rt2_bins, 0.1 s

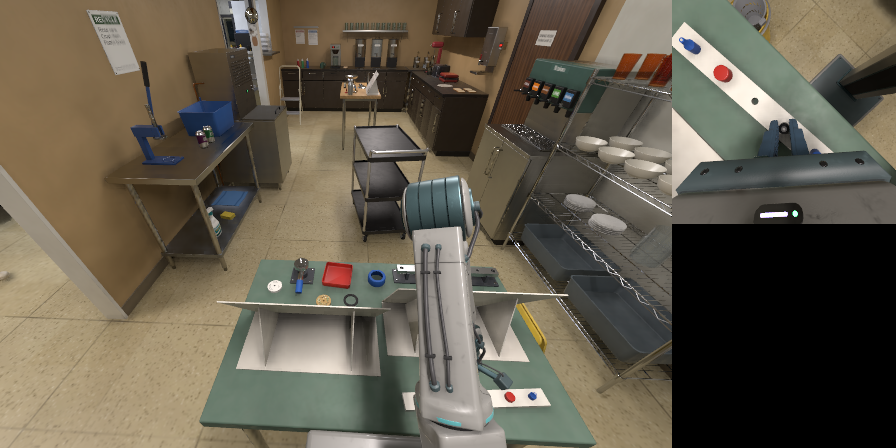R 291 -171 29, -21 -27 -94, -77 64 -1, 15. Base. Camera 10 155 795, 79 4 -61, 5 -100 0

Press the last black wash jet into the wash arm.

0 128 128 128 128 128 128 255 128 128 128
